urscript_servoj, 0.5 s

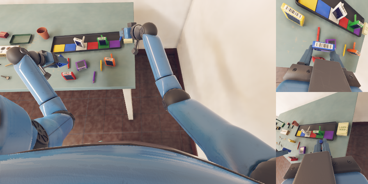R joints -26 41 65 26 -56 -7, 717 185 172, 51 65 -56, 58 -74 -34, 9. L joints 45 21 96 29 -98 -13, 529 509 92, 53 -15 -84, 29 -89 34, 59. Torso joints 628. Camera 93 10 733, 45 7 -89, 15 -99 0
servoj([-0.4527, 0.7204, 1.1361, 0.4558, -0.9820, -0.1138]) # right
rq_move(232) # right
servoj([0.7788, 0.3672, 1.6796, 0.5036, -1.7117, -0.2184]) # left
rq_move(94) # left
set_torso([0.628])

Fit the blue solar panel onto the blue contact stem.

servoj([-0.4566, 0.7213, 1.1356, 0.4516, -0.9797, -0.1105]) # right
rq_move(255) # right
servoj([0.5883, 0.3995, 1.6920, 0.4491, -1.7419, 0.3365]) # left
rq_move(124) # left
